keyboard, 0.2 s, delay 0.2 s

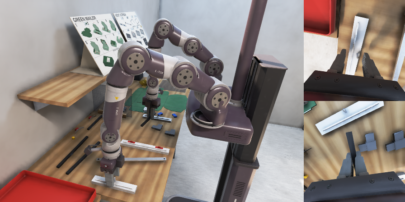R 17 607 1039, -1 100 0, 89 1 -46, 12. L -129 637 593, 1 100 0, 25 0 97, 45. Base. Camera 681, 2 44 90, 100 -4 0

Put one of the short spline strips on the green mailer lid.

R> d27 f1 w45 e13 x12
